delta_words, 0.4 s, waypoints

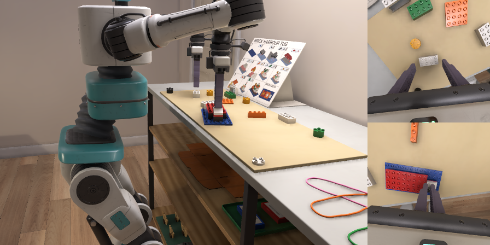R 122 271 1109, 1 100 0, 1 0 -100, 8. L 62 272 1515, 0 100 0, -6 0 -100, 77. Base. Camera 1204, 0 29 96, 100 -1 0

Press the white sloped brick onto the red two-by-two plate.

R left 1 tipaway 0 close 8 L down 26 tipaway 0 B500500500
